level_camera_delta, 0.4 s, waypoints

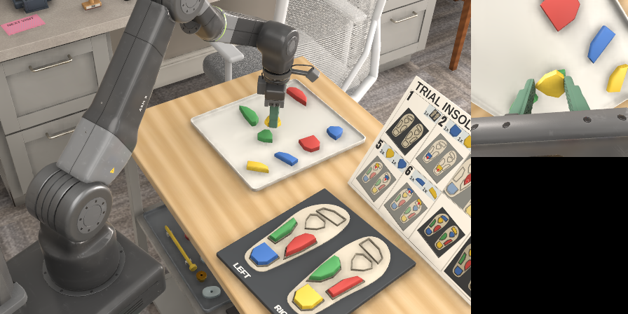R 106 1034 1275, 0 100 1, -12 0 -99, 42. Base. Camera 1102, 1 68 74, 100 -1 0

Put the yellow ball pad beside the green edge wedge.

R526499394500407500490 B500500500
